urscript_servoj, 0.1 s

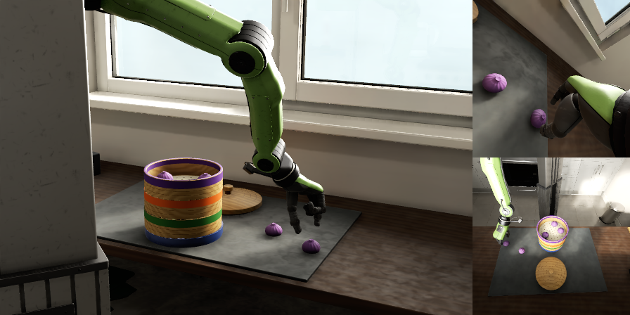R joints -54 55 70 -31 112, 27 -662 77, -20 -8 -98, 28 -96 2, 32, tips 15 14 124, 15 79 125, 6 44 74, -10 40 66. Torso joints 912. Camera -1253 105 668, 88 -39 -28, -41 -91 1
servoj([-0.9489, 0.9675, 1.2287, -0.5492, 1.9491])
rq_move(170)
set_thumb([0.015, 0.014, 0.124])
set_index([0.015, 0.079, 0.125])
set_middle([0.006, 0.044, 0.074])
set_ring([-0.010, 0.040, 0.066])
set_torso([0.912])

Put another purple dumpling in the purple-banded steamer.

servoj([-0.9036, 0.9352, 1.1231, -0.4308, 1.9340])
rq_move(169)
set_thumb([0.014, 0.014, 0.124])
set_middle([0.007, 0.044, 0.074])
set_ring([-0.010, 0.040, 0.065])
